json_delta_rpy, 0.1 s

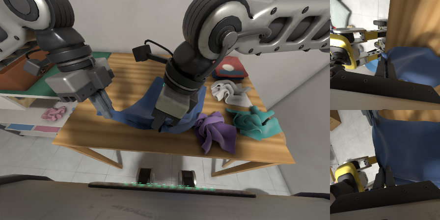R 245 30 177, -16 37 -92, 96 -15 -23, 7. L 267 162 178, -26 -17 -95, 96 -15 -23, 5. Base. Head 3 55. Camera 112 4 422, 57 3 -82, 5 -100 0

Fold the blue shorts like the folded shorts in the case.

{"right": {"position": {"x": -3.2, "y": 4.5, "z": 9.3}, "rotation": {"roll": -0.1, "pitch": 0.4, "yaw": -0.2}, "grip": 0.05}, "left": {"position": {"x": -2.8, "y": 4.8, "z": 9.4}, "rotation": {"roll": -0.1, "pitch": 0.4, "yaw": -0.5}, "grip": 0.02}}
